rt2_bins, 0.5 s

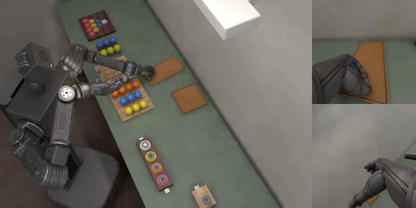R 345 112 585, 2 96 -28, 100 -3 -4, 81, tips 13 -10 103, 18 89 104, 3 90 105, -11 90 102, -24 88 86. L 345 547 2, 50 -5 -87, -9 -100 0, 7, tips 15 -24 90, 15 -51 92, 5 -37 63, -8 -34 55, -18 -33 50. Base. Camera 844 -605 1729, -21 48 -85, 94 34 -3

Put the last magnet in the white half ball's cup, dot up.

0 128 128 128 128 128 128 0 128 128 128 128 128 128 128 128 128 128 128 128 128 128 128 128 128 128 128 128 128 255 128 127 127 128 128 127 128 128 122 128 128 124 128 128 124 128 128 128
